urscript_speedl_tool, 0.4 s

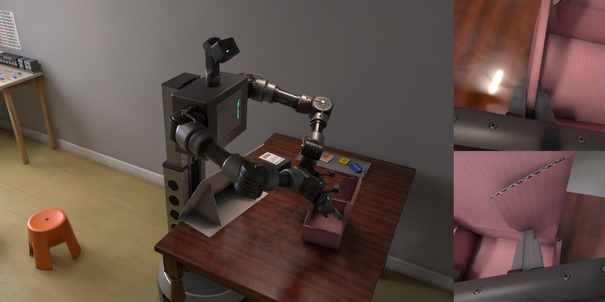R 461 1054 1315, 71 70 -2, -3 0 -100, 0. L 452 1143 1520, 43 88 -19, -42 1 -91, 10. Base. Camera 1184, 0 50 87, 100 -1 0

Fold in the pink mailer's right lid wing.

speedl(in_tool([-0.106, 0.021, -0.114, 0.12, 0.00, -0.12]), a=5) # right
rq_move(255) # right
speedl(in_tool([0.000, 0.000, 0.000, 0.00, 0.00, 0.00]), a=5) # left
rq_move(234) # left
set_base([0.000, 0.000, 0.000])
